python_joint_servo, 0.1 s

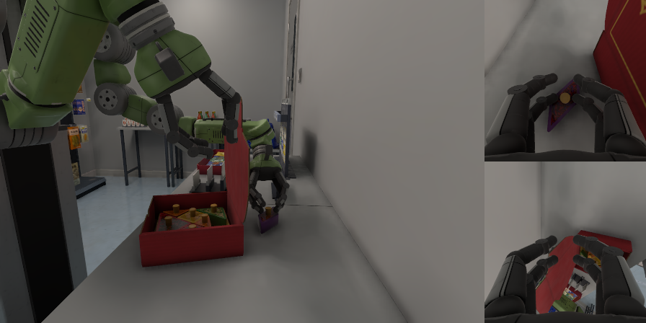R joints 16 -12 78 67 93 -151 -141, 540 -210 1029, 37 38 -85, -80 -33 -50, 24, tips 18 -20 146, 18 20 147, -18 20 147, -18 -20 146. L joints 5 1 57 32 78 -98 36, 600 60 820, 21 -73 -66, -96 -28 0, 24, tips 18 20 147, 18 -20 147, -18 -20 146, -18 20 146. Torso joints 668. Base. Camera 654 -579 1083, -19 96 -23, 98 20 1
right.servo_j([0.285, -0.202, 1.369, 1.174, 1.632, -2.639, -2.468])
right.gripper.move(0.024)
right.move_thumb(0.018, -0.020, 0.146)
right.move_index(0.018, 0.020, 0.147)
right.move_middle(-0.018, 0.020, 0.147)
right.move_ring(-0.018, -0.020, 0.146)
left.servo_j([0.095, 0.010, 0.996, 0.550, 1.369, -1.706, 0.631])
left.gripper.move(0.024)
left.move_thumb(0.018, 0.020, 0.147)
left.move_index(0.018, -0.020, 0.147)
left.move_middle(-0.018, -0.020, 0.146)
left.move_ring(-0.018, 0.020, 0.146)
torso.move(0.668)
base.move(0.000, 0.000, 0.000)

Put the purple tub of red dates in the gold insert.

right.move_index(0.018, 0.020, 0.146)
right.move_middle(-0.018, 0.021, 0.147)
left.gripper.move(0.013)
left.move_thumb(0.018, 0.015, 0.147)
left.move_index(0.018, -0.014, 0.147)
left.move_middle(-0.018, -0.016, 0.146)
left.move_ring(-0.018, 0.016, 0.146)
